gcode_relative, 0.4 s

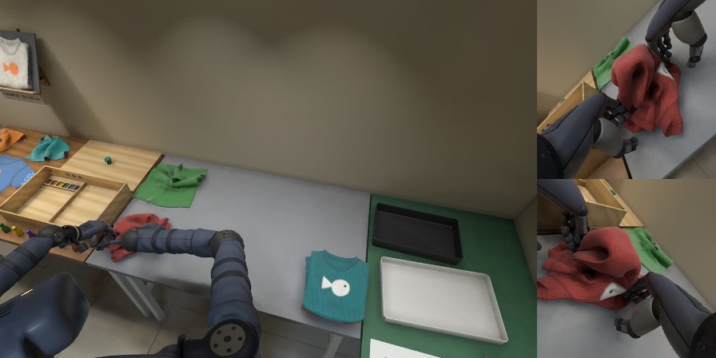R 629 12 22, 3 0 -100, 99 -15 3, 39, tips 15 20 124, 21 73 126, 4 73 125, -13 75 122, -28 77 110. L 682 178 25, 5 -4 -100, -75 66 -6, 36, tips 15 -21 124, 21 -72 125, 4 -73 125, -13 -72 122, -27 -75 109. Base. Camera -97 -257 1020, 67 -17 -72, -27 -96 -2

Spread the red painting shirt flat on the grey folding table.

T1 G91 G1 X4.4 Y7.1 Z-4.2 A-0.1 B0.1 C2.1 S39.2
T2 G91 G1 X3.0 Y-2.2 Z-8.2 A-0.4 B-0.3 C-2.4 S35.7
